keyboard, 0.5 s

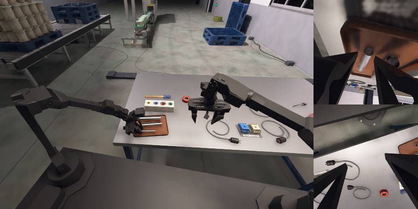R 202 437 383, 4 100 4, -99 3 12, 66. L -88 640 489, 58 82 1, -2 0 100, 29. Camera 664, 0 67 75, 100 0 0

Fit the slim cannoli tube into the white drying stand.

L> f3 x24
